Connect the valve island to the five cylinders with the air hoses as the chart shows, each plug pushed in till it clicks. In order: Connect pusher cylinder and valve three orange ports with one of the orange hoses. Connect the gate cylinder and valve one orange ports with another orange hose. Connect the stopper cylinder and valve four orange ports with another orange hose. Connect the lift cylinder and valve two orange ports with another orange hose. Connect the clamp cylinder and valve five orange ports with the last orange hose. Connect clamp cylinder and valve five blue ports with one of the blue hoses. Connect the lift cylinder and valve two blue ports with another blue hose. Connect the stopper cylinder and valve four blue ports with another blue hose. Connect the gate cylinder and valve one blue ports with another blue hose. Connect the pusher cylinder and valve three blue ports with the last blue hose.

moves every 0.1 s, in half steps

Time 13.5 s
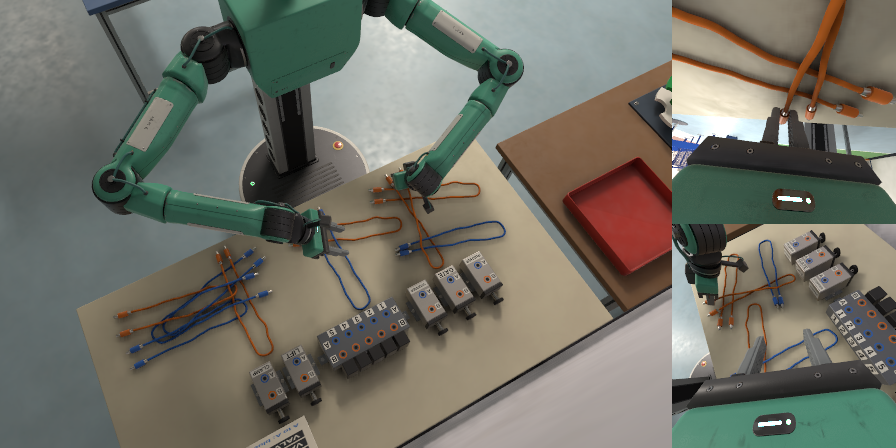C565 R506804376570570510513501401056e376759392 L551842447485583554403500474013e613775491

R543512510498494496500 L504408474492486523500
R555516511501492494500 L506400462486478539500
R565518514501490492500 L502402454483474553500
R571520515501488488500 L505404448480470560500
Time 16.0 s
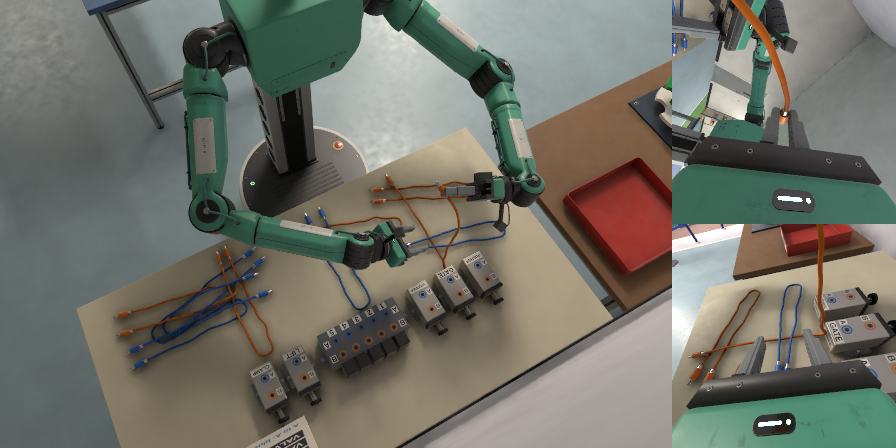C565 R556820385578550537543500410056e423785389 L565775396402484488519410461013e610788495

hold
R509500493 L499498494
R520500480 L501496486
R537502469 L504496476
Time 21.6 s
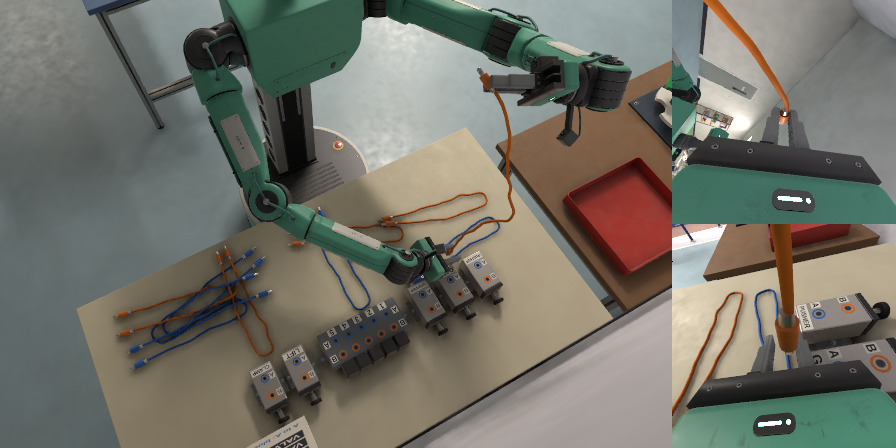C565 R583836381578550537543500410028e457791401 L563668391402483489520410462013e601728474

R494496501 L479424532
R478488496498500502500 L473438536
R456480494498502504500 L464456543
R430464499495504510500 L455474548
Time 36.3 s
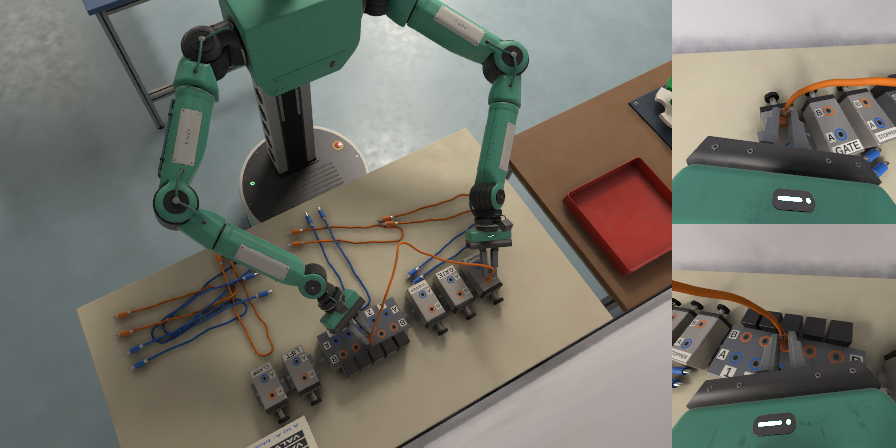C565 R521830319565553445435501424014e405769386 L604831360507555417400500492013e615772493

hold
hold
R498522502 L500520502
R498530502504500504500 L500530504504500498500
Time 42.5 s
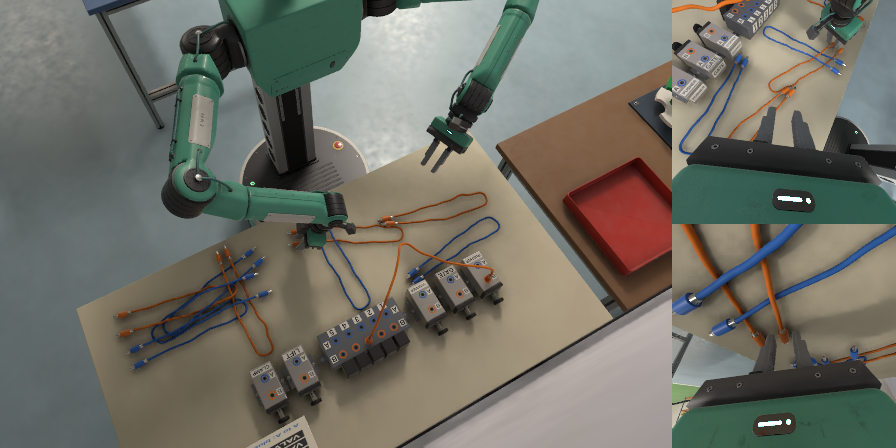C565 R473844392454589495509500400025e420745383 L563803430453571448426500567024e629742539

R498516502
L496498500
hold
hold
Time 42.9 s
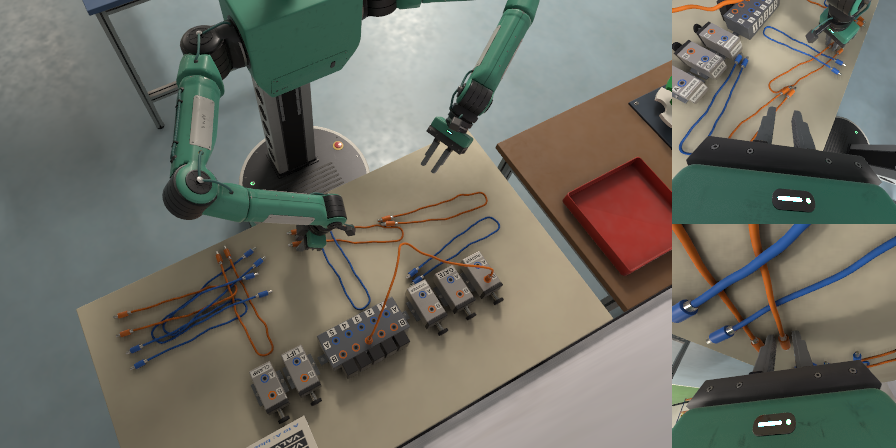C565 R473846392455589495509500400025e420746383 L563804429453571448426500567024e629742539

hold
R498500502500500500476 L498498502500500500532
hold
L498498502
hold
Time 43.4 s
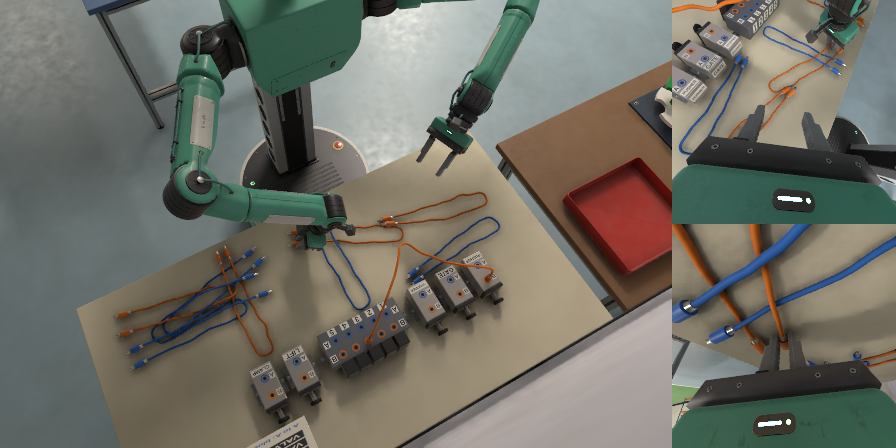C565 R473846392455589495509500400013e420746383 L563804429453571448426500567056e629742539

hold
hold
R500486500 L492500499
R500462500 L483504492500502502500
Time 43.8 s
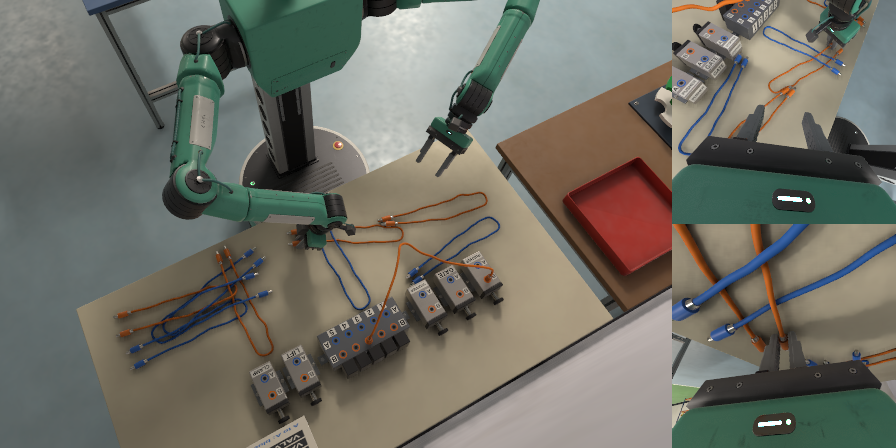C565 R473844392455589495509500400013e420745383 L562804429452571448426500568056e629742539

R504436504510510499500 L469508487498504502500
R507416511526526498500 L458510480498504502500
R510410517544542498500 L446514475496506504500
R512412519555552497500 L437516468493510505500
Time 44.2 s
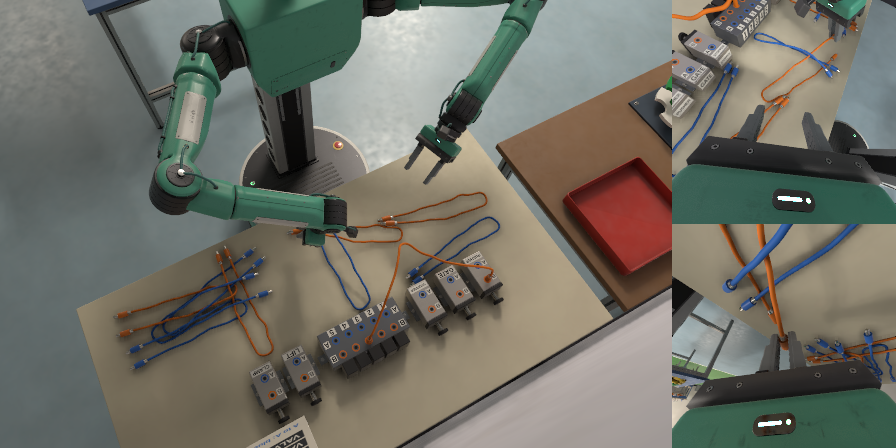C565 R475827395459587525488522403013e413741383 L553807424448568448429500571056e629742530

R516420522561558496500 L431520465493512507500e489514425
R522426520563560492500 L427520465493514509500e487520424
R524428518563560488500 L425520465491516511500
R526428519562560486500e449532507 L425518465491516511500
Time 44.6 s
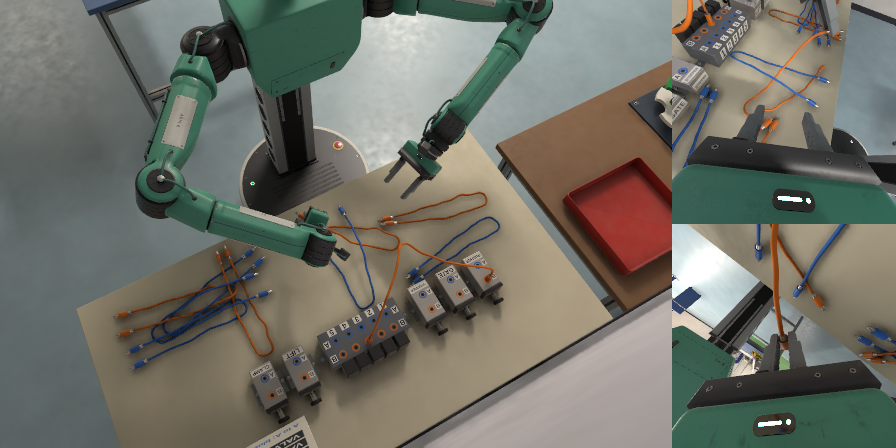C565 R480811399486566573455562435013e403746384 L538811416438562451438499578056e626747515

R531426517562560482500 L425518467491516511500
R533426513560560477500 L425518467491516511500
R535426509559560473500 L427520465493514511500
R538424506557558471500 L431518467493512509500
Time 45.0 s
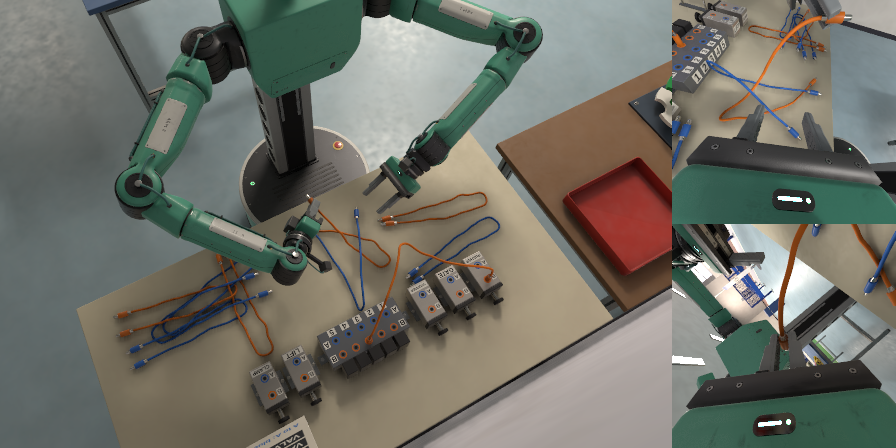C565 R487796401530528591452587488013e390754387 L522816408428554456447499585056e621759501

R540422504555556469500 L438516472493510507500
R542422502551554469500e445540525 L450514477495506506500
R540430502541546474500 L459510482498504504500
R534444501530532481500 L471506487
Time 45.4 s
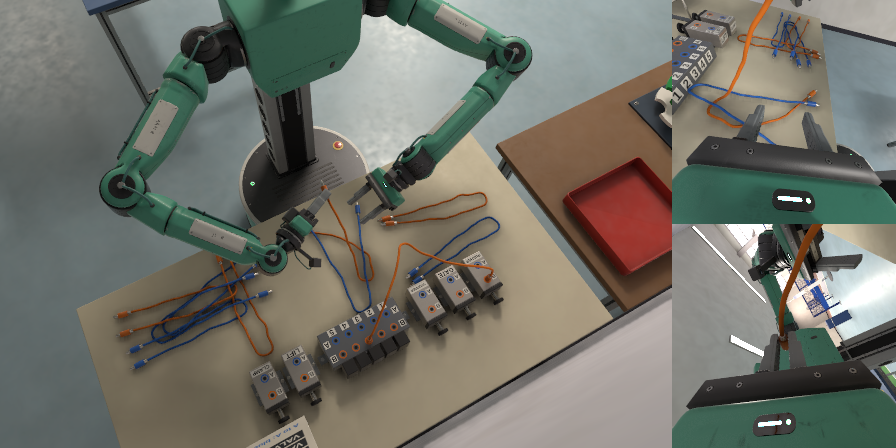C565 R495780401561490578474591532013e378761392 L512819403425550458451500587056e616766492

R524464502517520488500 L483506492500500502500
hold
R504496504502502500500
hold
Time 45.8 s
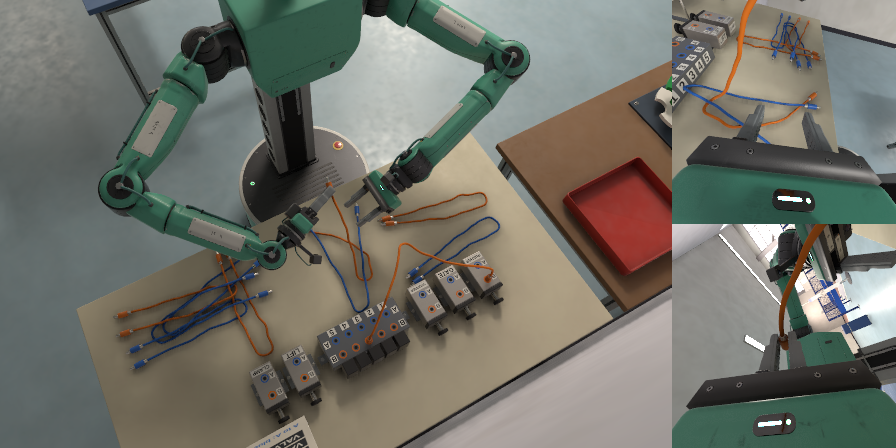C565 R497777401566484574479590538013e376763393 L511820402424550458451499587056e614768490

R502498504500500500500
hold
hold
L502498504
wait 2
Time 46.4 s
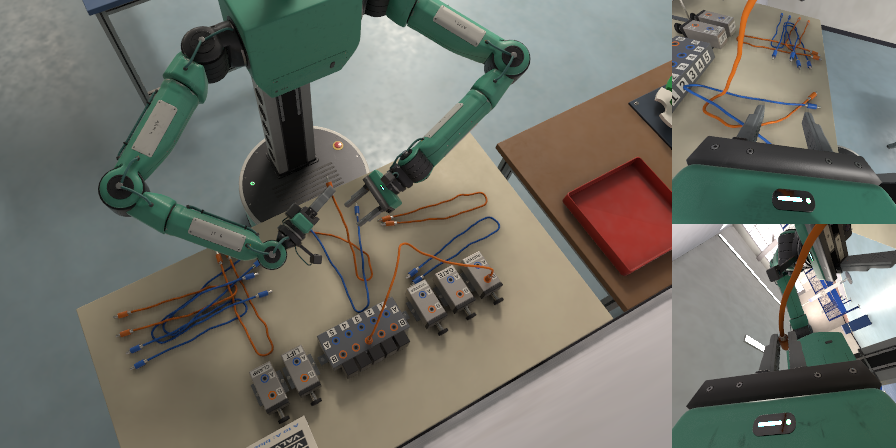C565 R497777401566484574480590538013e376763393 L511820402424550458451499587056e614768490

hold
L500498502
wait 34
R507498495 L505498488
R515496485 L511498469
R524496476 L513502447
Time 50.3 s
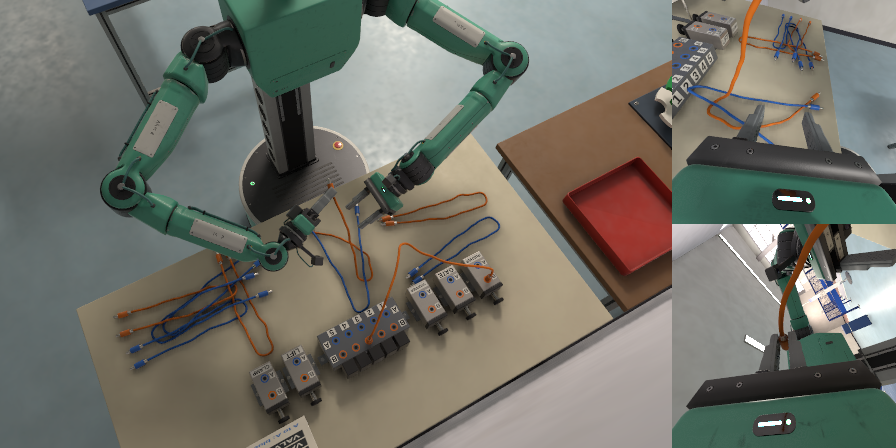C565 R499777399565484574479590538013e378764392 L512820399424550458451499587056e614769490

R531496469 L510502431
R536496463 L501502422498500500500
R538496461e552500481 L485500418e453520443
R535496465e550498483 L466500431e449510439
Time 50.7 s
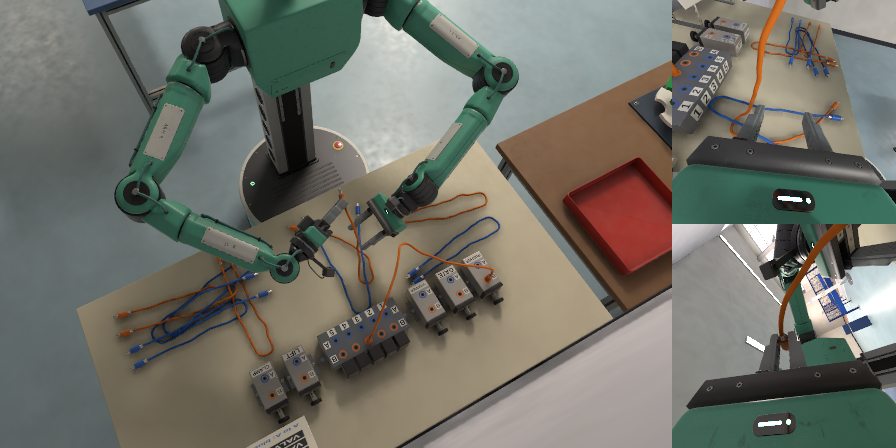C565 R506777391565484574479590538013e387764389 L512821382424550458451499587056e606775481

R529494469 L453498447
R522494478 L455498468
R517496486 L465498483
L483498492
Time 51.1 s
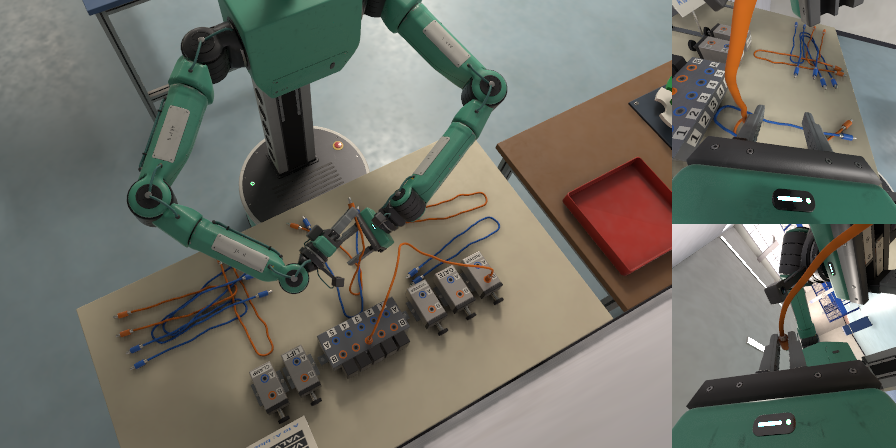C565 R511776385565484574480590538013e394764387 L503821374424550458451500587056e598775472

R504498500 L496498500498500500500
hold
hold
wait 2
R502498504
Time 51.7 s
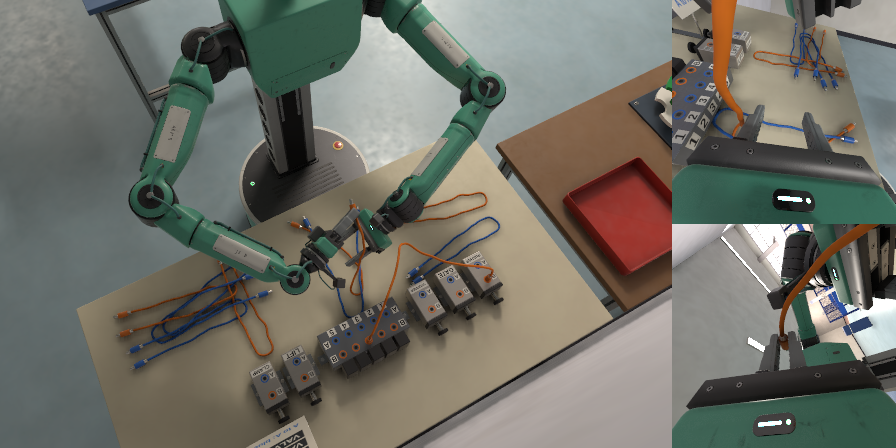C565 R512776385566484574480590538013e394764387 L503821373424549457451500587056e598775471

R504496504
hold
hold
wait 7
L500506502500500500461
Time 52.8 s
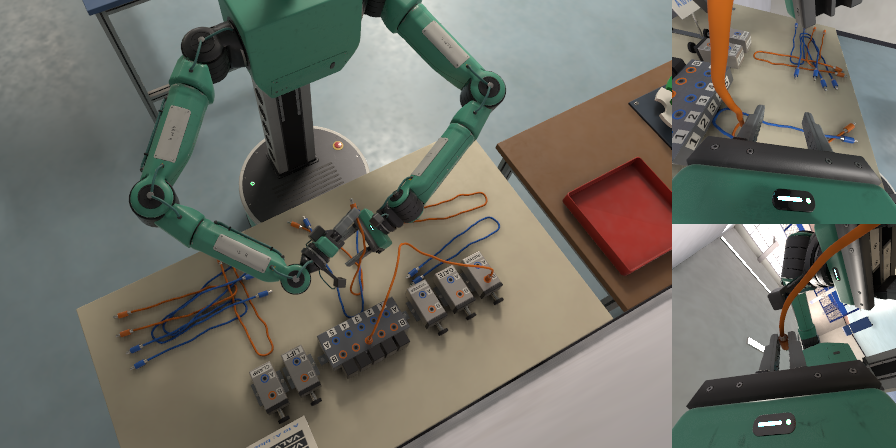C565 R512776385566484574480590538013e394764387 L503821373424549457451500587056e598775471

R500496502 L498518502
R500482502 L498532502
R500460502 L500540502
R502436504 L500544502
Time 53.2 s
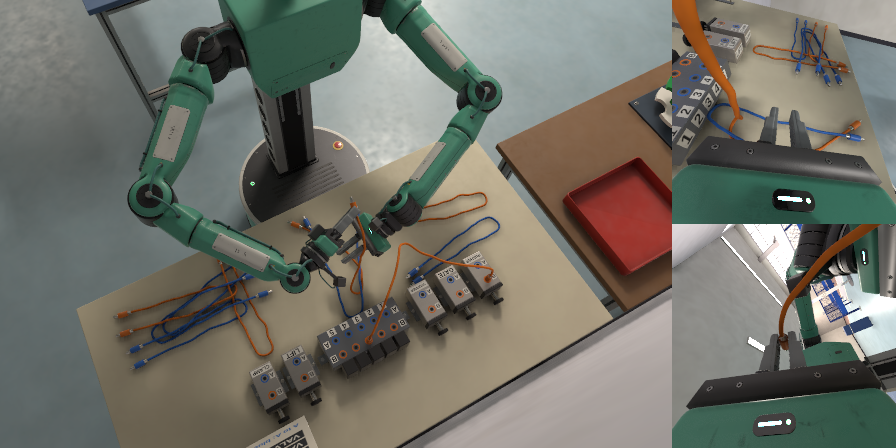C565 R512772385566484574480590538013e394763387 L503827373424549458451500587017e596780472

R502418504 L498542504
R500404504e498454496 L500532504
R500398502 L500520502
R500396502 L500510502
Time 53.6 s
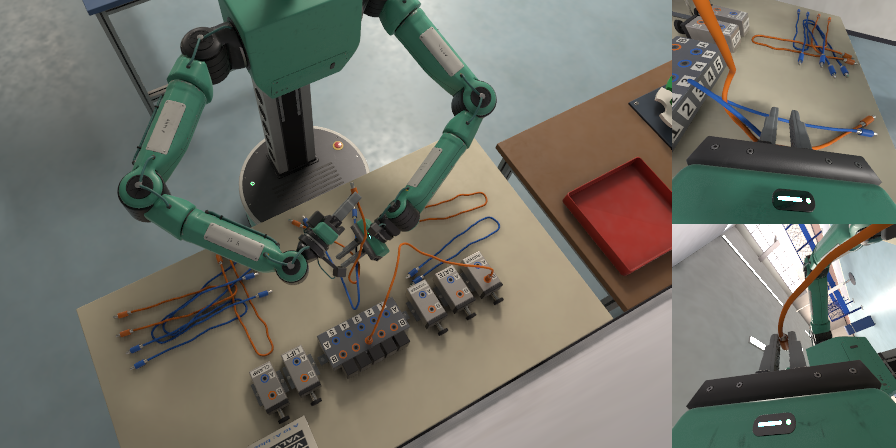C565 R512754385566484574479590538013e392754386 L502835373424549458451500587017e594786472

R502396502
R502396502500500498500
R502396502e506456501
R500396502e508450501
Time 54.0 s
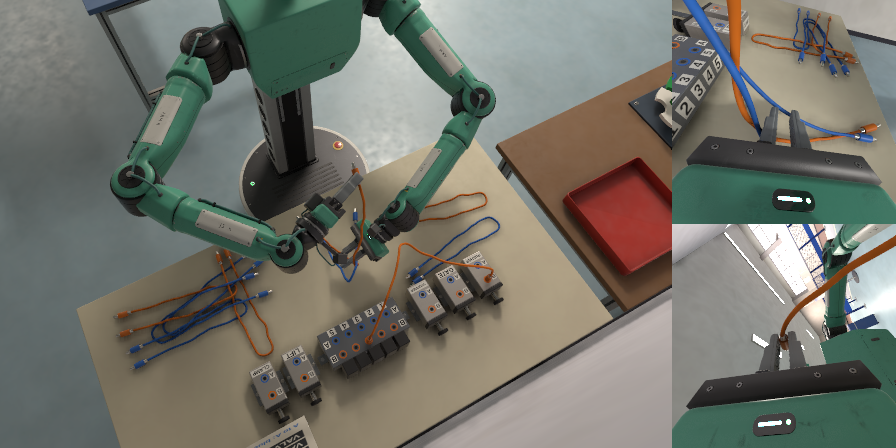C565 R512732385565483574480590538013e392745387 L502835373424549457451500587017e594786472

R500396504
R502394504
R502398502
R502402502
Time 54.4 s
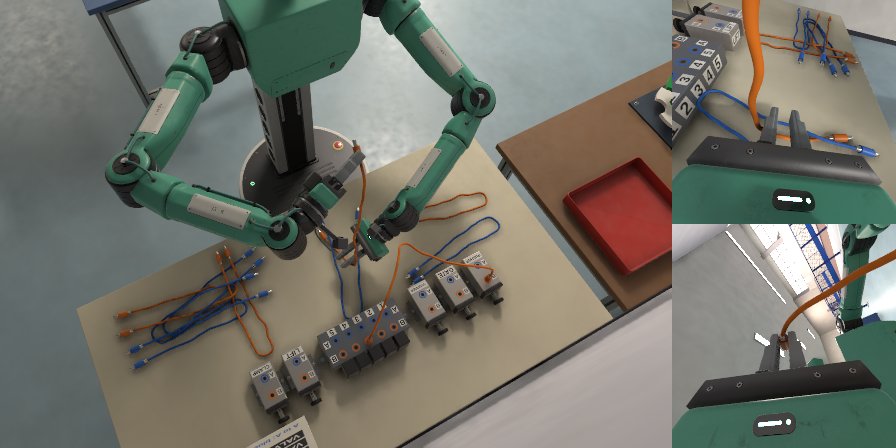C565 R512711385565484574480590538013e394736387 L502835373424549457451500587017e594786472

R500412504
R499432506e514466503
R500450504498502498500e510474503
R500472504
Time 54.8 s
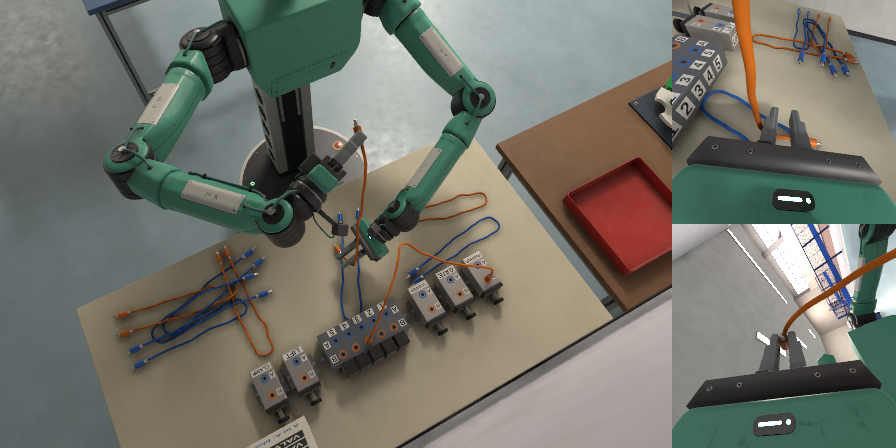C565 R512696385566484574480590538013e395728388 L502835373424549457451500587017e594786472

R502490504500500500500
hold
hold
hold
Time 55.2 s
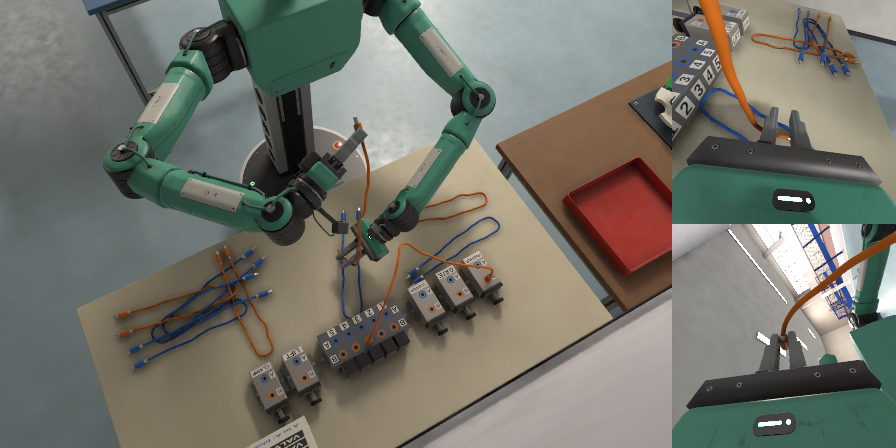C565 R512695385566484574480590538013e396728388 L502835373424550457451500587017e594786472

hold
R500498504
hold
hold
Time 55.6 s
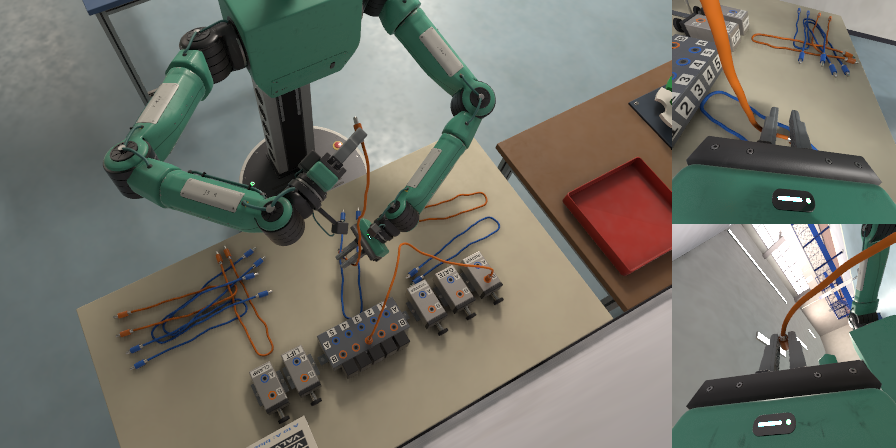C565 R512695385566484574480590538013e396728388 L502835373424550457451500587017e594786472

hold
hold
hold
hold
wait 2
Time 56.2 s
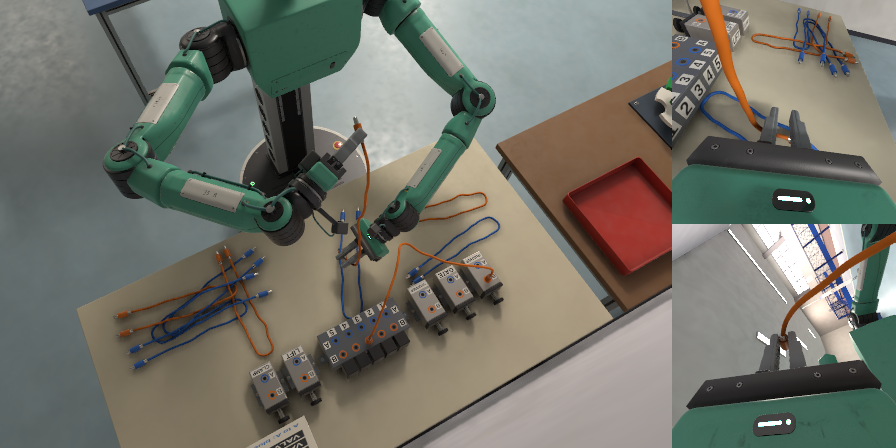C565 R512695385566484574480590538013e396728388 L502835373424550457451500587017e594786472

hold
hold
hold
hold
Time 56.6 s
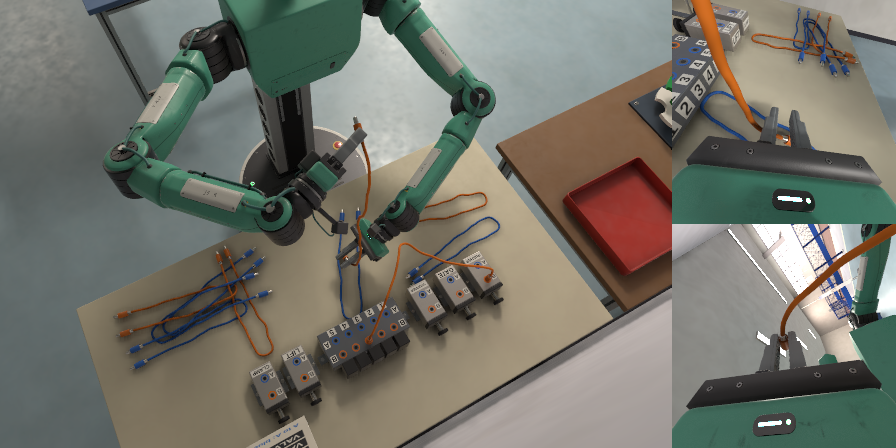C565 R512695385566484574480590538013e396728388 L502835373424550457451500587017e594786472

hold
hold
hold
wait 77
R502484504 L500498502500500500511
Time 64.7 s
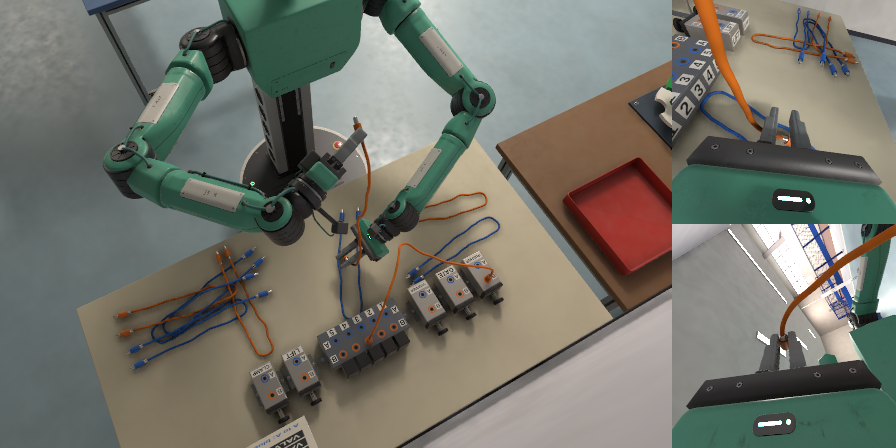C565 R512695385566484574480590538013e396728388 L502835373424550457451500587017e594786472

R502464504
R502438504
R502418504
R501400506
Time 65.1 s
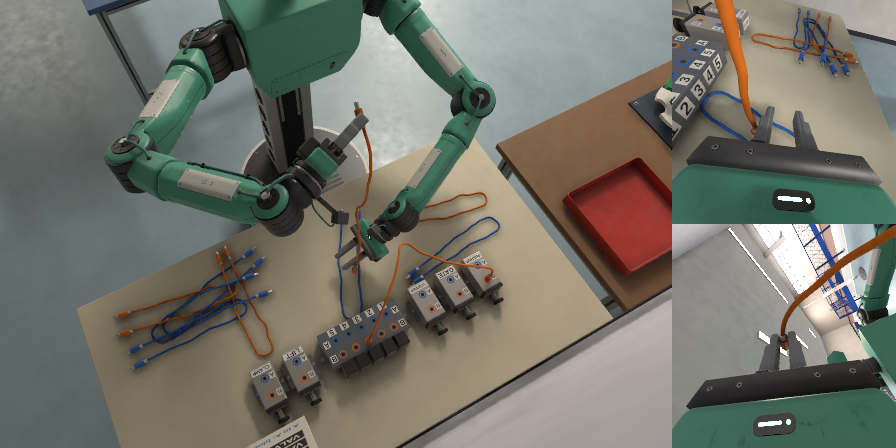C565 R512681385566484574480590538013e398723388 L502835373424550458451500587028e594786472

R501394506e537446509
R502394504
R501400506 L504496504
R509420515 L521490516500500498500
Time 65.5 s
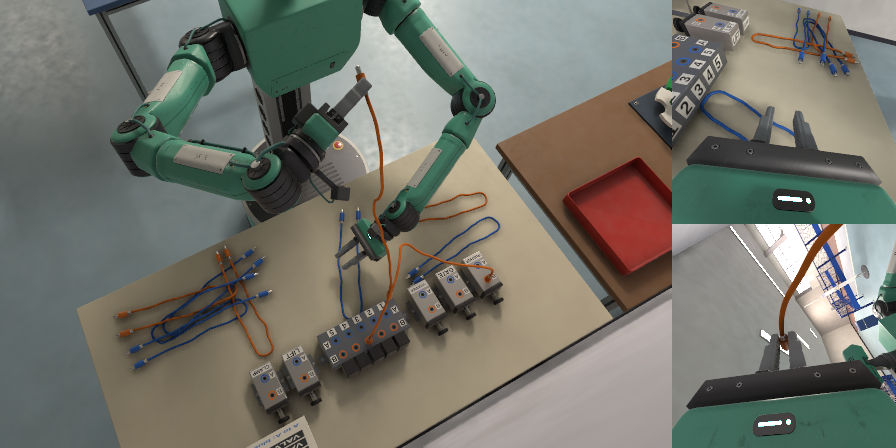C565 R512660385566484574480590537013e405712391 L503835373424550458451500587028e594786472

R515440530 L541480530503498494500
R526466549 L566468550505498490500
R532484563 L580458570507498487500e570418545
R539496576 L591454585510496483500e575402557
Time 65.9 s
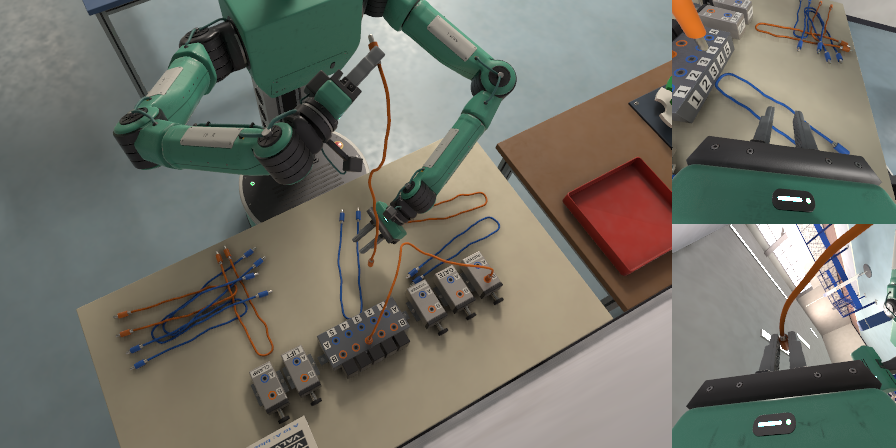C565 R517654396566484574480590538013e408708393 L517828385429557458449501586028e605774480

R543498582e508488505 L592452591512494479500
R546500589e512486505 L591454597514496477500
R549498595 L589456599516496477500
R553498599 L591460601516496477500
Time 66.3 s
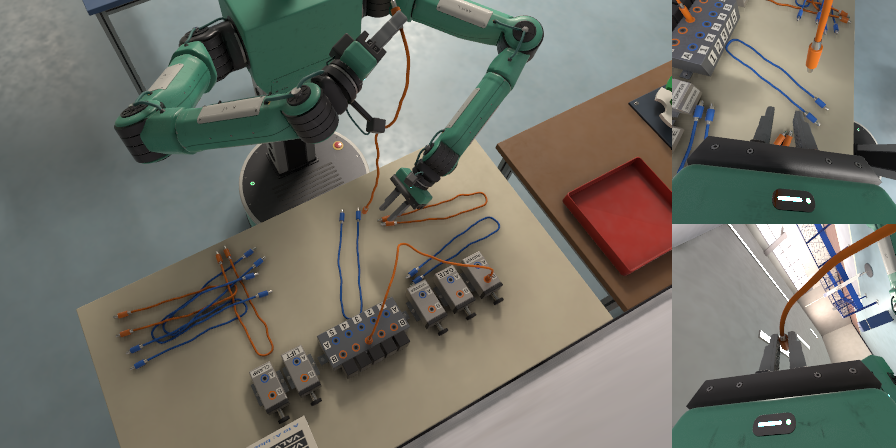C565 R528654414565484574480590538013e410705394 L536819405441571462446500584028e619752495

R555500604 L591460601516496477500
R555506604 L591462603516494479500
R551512601e538488506 L591464603516494479500
R549530597e536496503 L591468603516496479500
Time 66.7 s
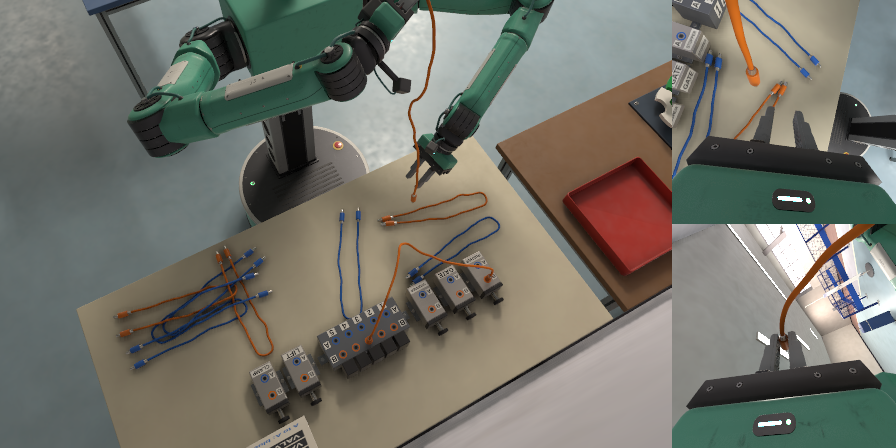C565 R540656436566484574480590538013e416702395 L556811426454583467442500582028e627741518

R544548590 L591468603514496479500e514474610
R539568580 L591474605514496481500e509484617
R532582571 L591476603514498483500e503498617
R513598551 L587482598511498487500
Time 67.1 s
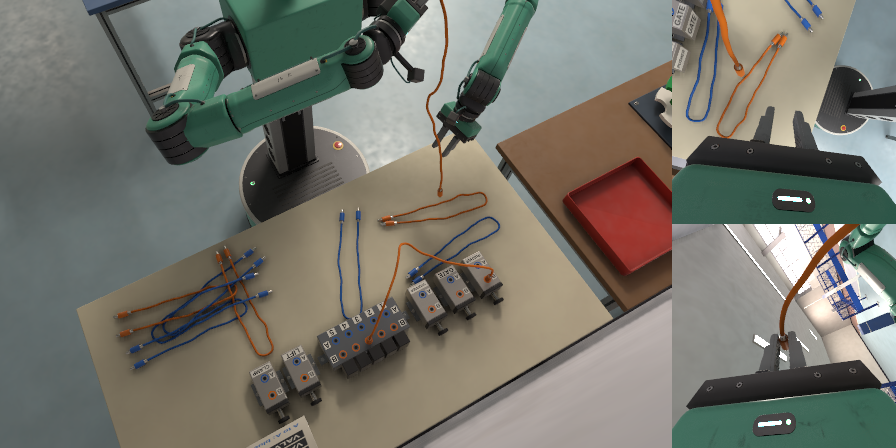C565 R548671452566484574480590538013e424706393 L575806448465590474440500580028e629738544

R491610527498500500500 L578486590509498489500
R460620494496498500500 L560492570507498493500
R433626466494496501500 L540494548505500494500
R411634442484488503500 L520498524
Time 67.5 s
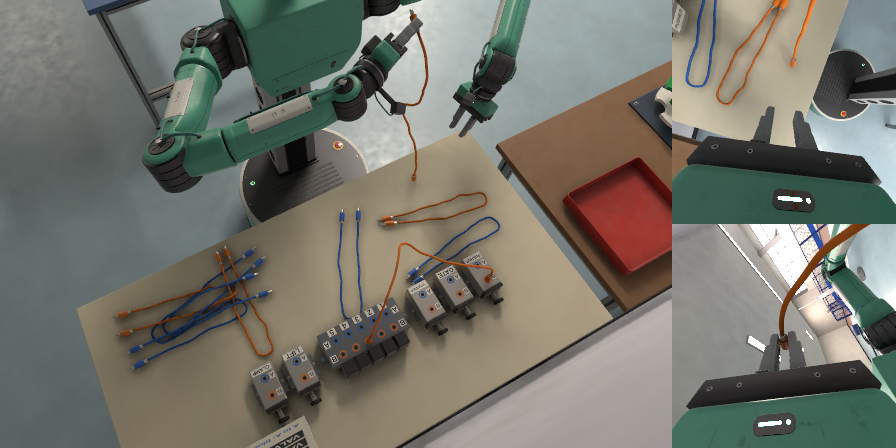C565 R539698449565486575479591535013e417722387 L587805461470592476439501579028e626743563

R398640430471480505500
R388644425459472508500e411514508 L500498502502500500500
R381644423449466511500 L500498502
R377640420441460513500
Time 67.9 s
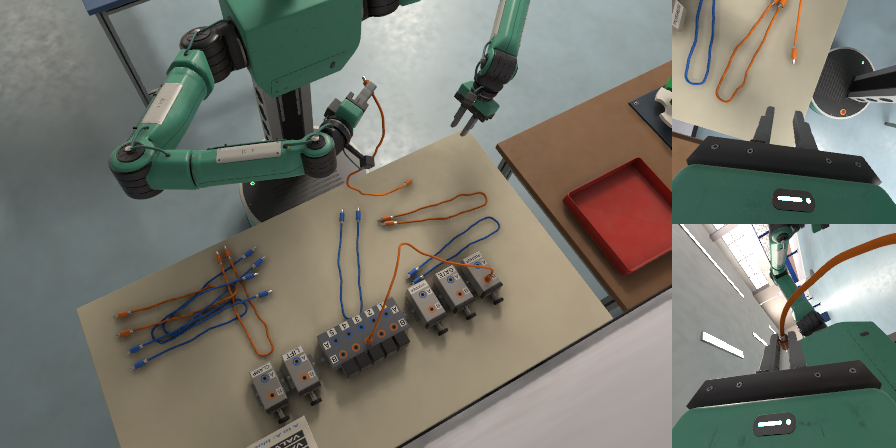C565 R516728433548514586471596501013e398729387 L587805461470592477439500579028e626744564

R377634416436458514500
R383624417436458514500e479488508
R391612420438458514500e483482508
R404596429442462515500e489482507
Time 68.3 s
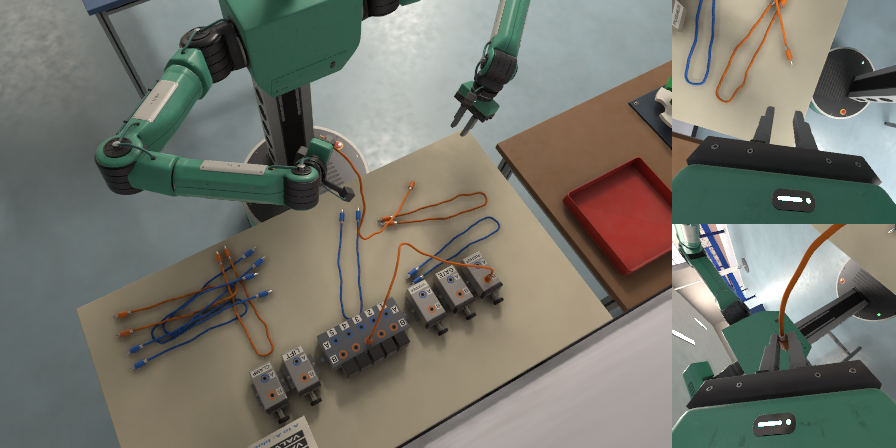C565 R493754416520555581470582452013e391728389 L587805461470593477439500579028e626743564

R419576438451468511500e493486505
R440552454463476509500
R461532468475484506500
R479516484486492505500
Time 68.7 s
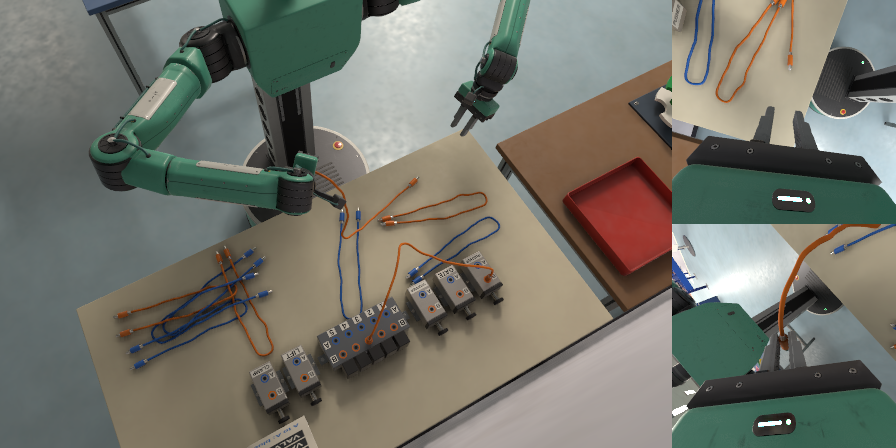C565 R483765407505573568475567430013e388726390 L587805461470593477439500579028e626743564

hold
hold
hold
hold
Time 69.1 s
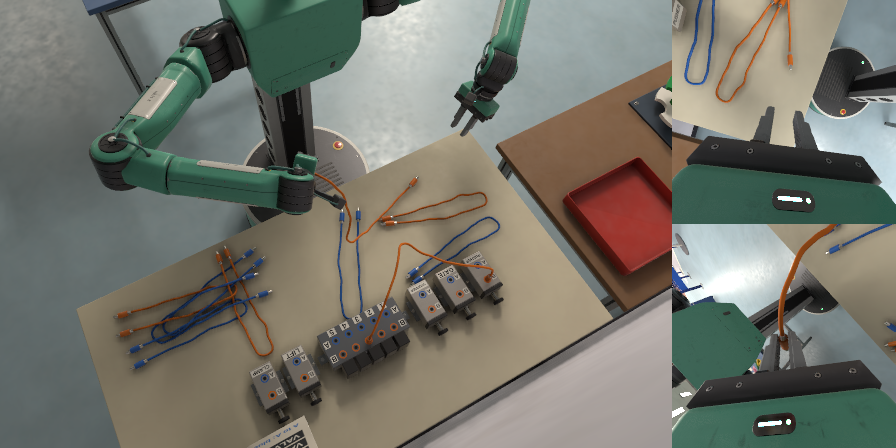C565 R482765407505574567474566429013e388725390 L587805461470593477439500579028e626743564

hold
R494498499 L496498500
hold
hold
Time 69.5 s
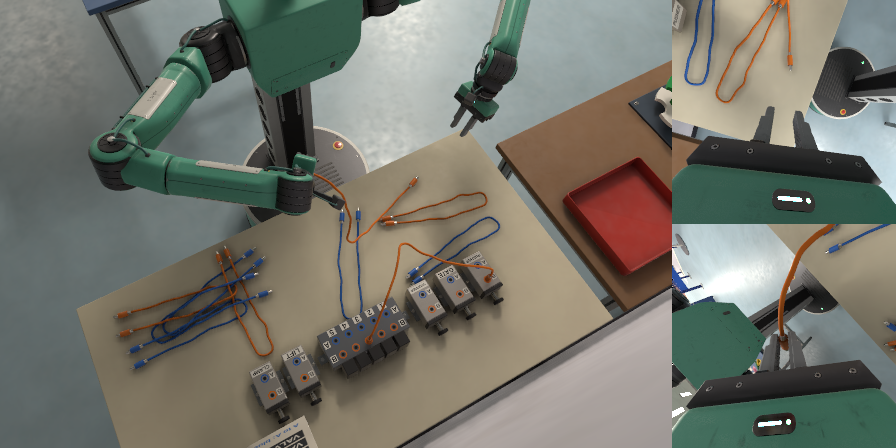C565 R482765406505574567474566429013e388726391 L587805461470593477439500579028e626743563

hold
hold
hold
hold
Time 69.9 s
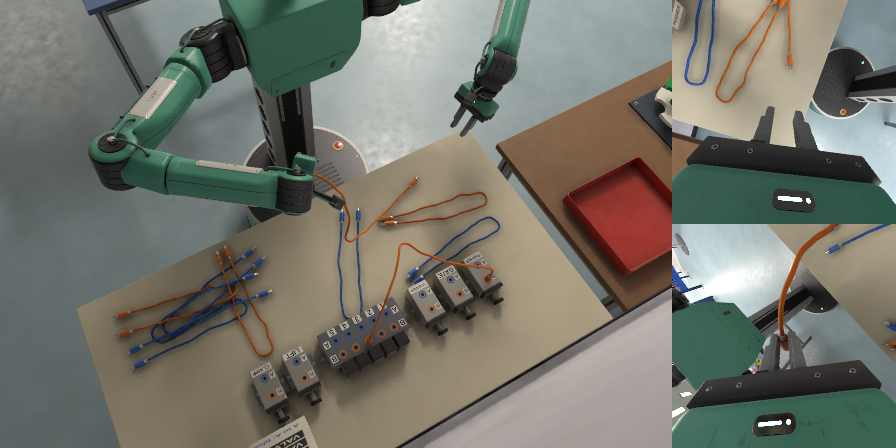C565 R482765407505574567474566429013e388726391 L587805461470593477439500579028e626743564

hold
hold
hold
hold
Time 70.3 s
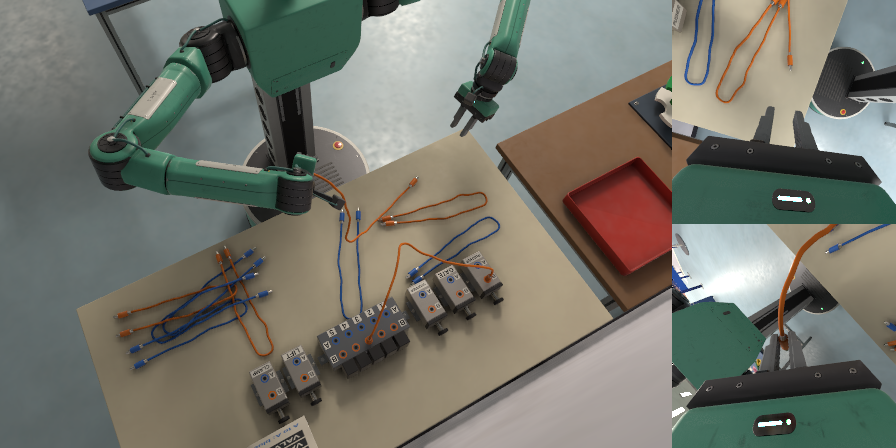C565 R482765407505574567474566429013e388726391 L587805461470593477439500579028e626743564

hold
hold
hold
hold
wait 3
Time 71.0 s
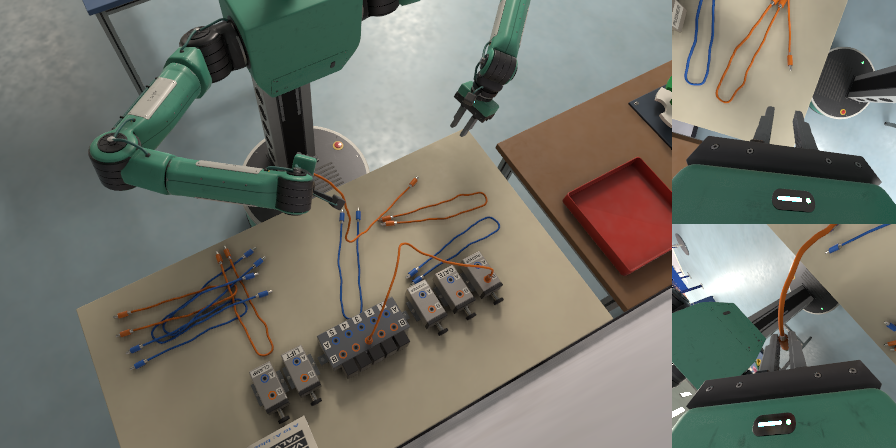C565 R482765407505574567474566429013e388726391 L587805461470593477439500579028e626743564

hold
hold
hold
hold
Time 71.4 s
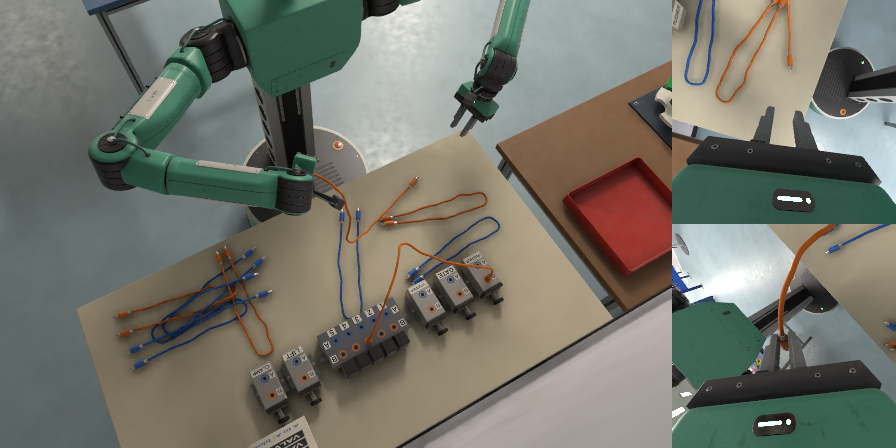C565 R482765407505574567474566429013e388726391 L587805461470593477439500579028e626743564

hold
hold
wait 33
L481506488503498494496
L462518474509496489500
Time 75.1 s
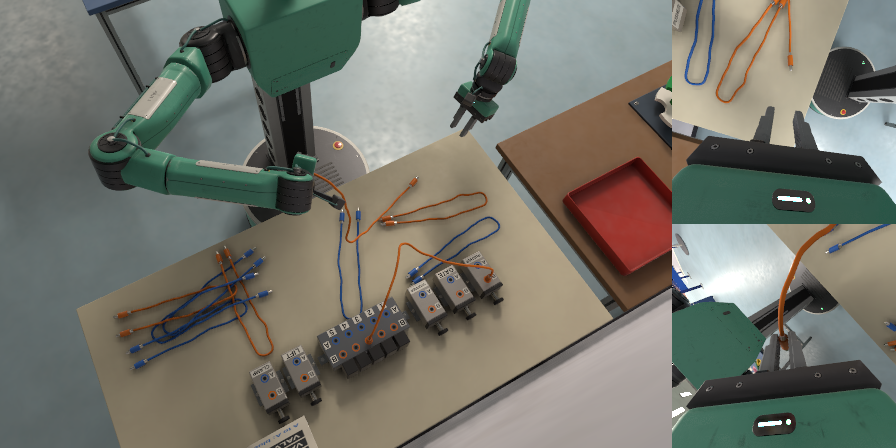C565 R482765407505574567474566429013e388726391 L586805460471593478439500579025e627743561

L442532458518492478500e512452369
L432542450527488466500e503444317
L430546449536486455500e484464280
L432550454543482450500e462508265
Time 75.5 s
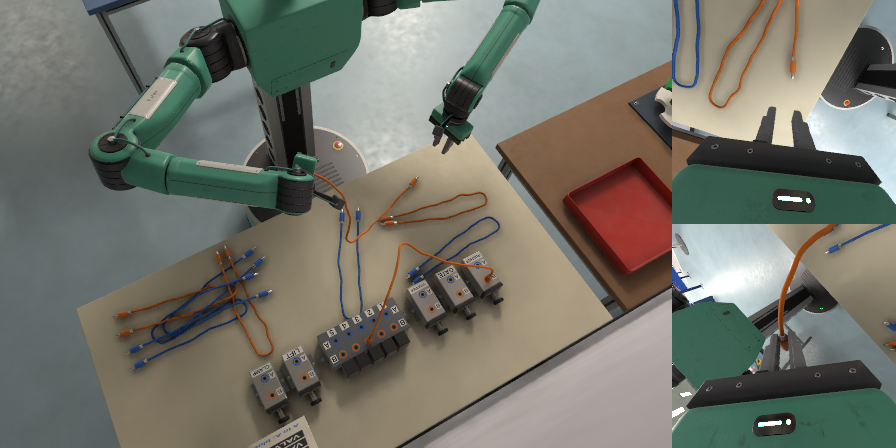C565 R482765406504574567474566429013e388725391 L573814450494600496433499574024e627734526

L435552460547480450500e435526269
L441554464549482452500e408528285
L450556471544484458500
L462558480535488467500
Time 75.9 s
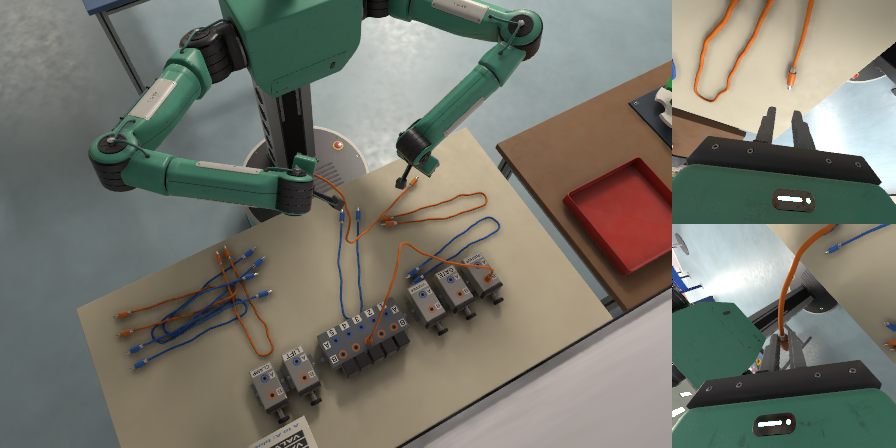C565 R482765406504574567474566429013e388726391 L561826442526591531423500564024e610740482

L475552490522492480500
L488546497509496491500
L496528500
hold
